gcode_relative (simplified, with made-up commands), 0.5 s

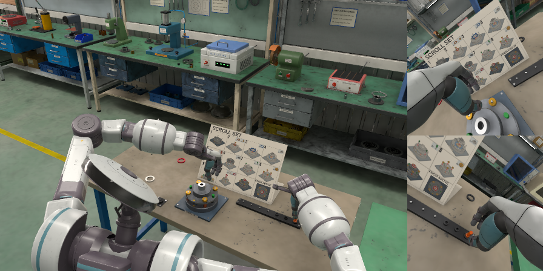R 664 -521 79, 0 0 -100, 97 -24 0, 28, tips 21 34 153, 33 82 154, 9 82 154. L 740 -115 140, 0 0 -100, -96 28 0, 28, tips 22 -34 153, 34 -82 155, 9 -82 154. Base. Camera -525 -457 1104, 83 25 -50, 29 -96 0

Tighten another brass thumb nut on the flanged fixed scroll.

T1 G91 G1 X0.0 Y0.0 Z0.0 A0.0 B0.0 C0.0 S28.1
T2 G91 G1 X-7.0 Y57.8 Z-34.5 A-0.2 B0.2 C-5.9 S28.1
